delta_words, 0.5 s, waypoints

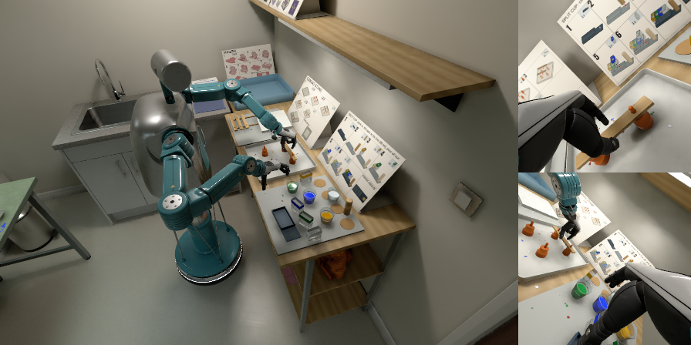R 18 760 808, 17 98 12, 80 -21 57, 96, tips 15 -12 123, 21 106 124, 4 106 125. L 108 868 1173, 1 100 2, -95 1 -31, 16, tips 15 -25 124, 15 -69 126, 6 -42 71. Base. Camera 1832, -4 66 75, 100 6 0

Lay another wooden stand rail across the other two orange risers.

R right 0 L left 38 up 31 away 56 close 1t500499500i500501500m500500502 B500500500
